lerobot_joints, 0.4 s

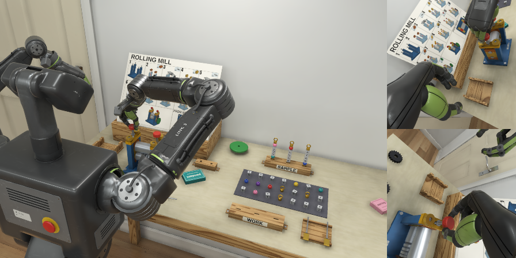R joints 123 22 -108 105 99 -44 3, 458 38 191, 28 -11 -95, 25 97 -4, 11, tips 16 29 124, 15 66 125, 6 45 63, -10 43 56, -22 42 51. L joints 96 63 -60 101 102 -87 -2, 454 262 272, 0 0 -100, -71 70 0, 35, tips 15 -22 124, 24 -71 125, 6 -72 125, -10 -40 66, -21 -39 59. Torso joints 368. Base. Camera -484 -546 821, 81 29 -51, 35 -94 2
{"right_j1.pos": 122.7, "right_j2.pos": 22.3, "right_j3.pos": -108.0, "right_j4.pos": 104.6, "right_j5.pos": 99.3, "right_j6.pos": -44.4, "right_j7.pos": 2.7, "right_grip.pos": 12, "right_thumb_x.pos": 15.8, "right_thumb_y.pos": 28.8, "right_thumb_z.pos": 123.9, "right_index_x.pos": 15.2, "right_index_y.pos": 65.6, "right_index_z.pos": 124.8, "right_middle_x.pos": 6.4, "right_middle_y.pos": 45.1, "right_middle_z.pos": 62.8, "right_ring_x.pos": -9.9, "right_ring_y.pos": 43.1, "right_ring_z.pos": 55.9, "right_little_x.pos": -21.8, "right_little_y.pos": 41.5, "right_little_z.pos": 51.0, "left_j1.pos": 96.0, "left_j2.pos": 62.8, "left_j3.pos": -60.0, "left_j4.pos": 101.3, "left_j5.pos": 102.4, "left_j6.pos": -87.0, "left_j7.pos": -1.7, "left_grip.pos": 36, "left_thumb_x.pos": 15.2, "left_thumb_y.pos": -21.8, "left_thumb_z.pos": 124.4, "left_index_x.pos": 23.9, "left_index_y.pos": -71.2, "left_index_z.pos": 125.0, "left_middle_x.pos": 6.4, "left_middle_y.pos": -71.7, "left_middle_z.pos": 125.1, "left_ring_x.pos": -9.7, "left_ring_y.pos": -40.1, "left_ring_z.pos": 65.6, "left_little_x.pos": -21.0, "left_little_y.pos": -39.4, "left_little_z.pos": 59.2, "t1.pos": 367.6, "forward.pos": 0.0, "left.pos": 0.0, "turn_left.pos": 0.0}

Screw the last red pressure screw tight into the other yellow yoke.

{"right_j1.pos": 122.2, "right_j2.pos": 22.3, "right_j3.pos": -108.4, "right_j4.pos": 105.0, "right_j5.pos": 98.3, "right_j6.pos": -43.9, "right_j7.pos": 3.5, "right_grip.pos": 0, "right_thumb_x.pos": 17.2, "right_thumb_y.pos": 47.7, "right_thumb_z.pos": 117.9, "right_index_x.pos": 18.8, "right_index_y.pos": 45.4, "right_index_z.pos": 118.1, "right_middle_x.pos": 6.4, "right_middle_y.pos": 45.1, "right_middle_z.pos": 62.7, "right_ring_x.pos": -10.0, "right_ring_y.pos": 43.3, "right_ring_z.pos": 55.6, "right_little_x.pos": -21.1, "right_little_y.pos": 40.9, "right_little_z.pos": 51.0, "left_j1.pos": 96.0, "left_j2.pos": 62.8, "left_j3.pos": -60.0, "left_j4.pos": 101.3, "left_j5.pos": 102.4, "left_j6.pos": -87.0, "left_j7.pos": -1.7, "left_grip.pos": 36, "left_thumb_x.pos": 15.1, "left_thumb_y.pos": -22.0, "left_thumb_z.pos": 124.4, "left_index_x.pos": 23.9, "left_index_y.pos": -71.6, "left_index_z.pos": 125.0, "left_middle_x.pos": 6.3, "left_middle_y.pos": -71.8, "left_middle_z.pos": 125.1, "left_ring_x.pos": -9.8, "left_ring_y.pos": -40.1, "left_ring_z.pos": 65.7, "left_little_x.pos": -20.8, "left_little_y.pos": -39.4, "left_little_z.pos": 59.3, "t1.pos": 367.6, "forward.pos": -0.2, "left.pos": -0.1, "turn_left.pos": 0.0}
